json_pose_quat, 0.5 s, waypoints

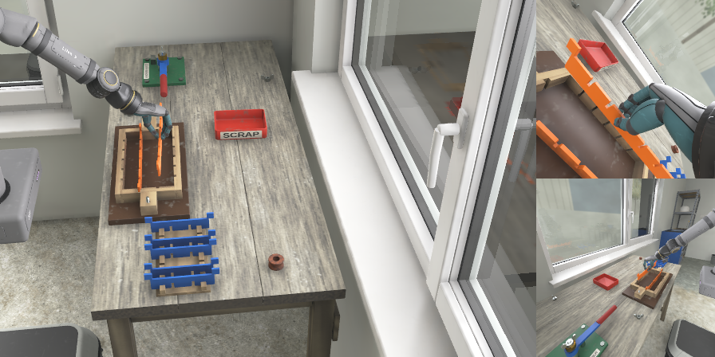R 487 209 110, 13 -3 -99, 99 10 12, 0, tips 13 31 104, 20 45 105, 5 43 105. Base. Camera 554 -1391 1151, 11 79 -60, 99 -13 1
{"arm": {"position": [0.487, 0.209, 0.110], "rotation": [0.058, 0.669, 0.741, 0.030], "gripper": 0.000, "thumb": [0.013, 0.031, 0.104], "index": [0.020, 0.045, 0.105], "middle": [0.005, 0.043, 0.105]}, "base": [0.000, 0.000, 0.000]}

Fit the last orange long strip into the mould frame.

{"arm": {"position": [0.472, 0.213, 0.094], "rotation": [0.057, 0.660, 0.748, 0.027], "thumb": [0.011, 0.042, 0.100], "index": [0.019, 0.042, 0.103], "middle": [0.004, 0.035, 0.100]}}
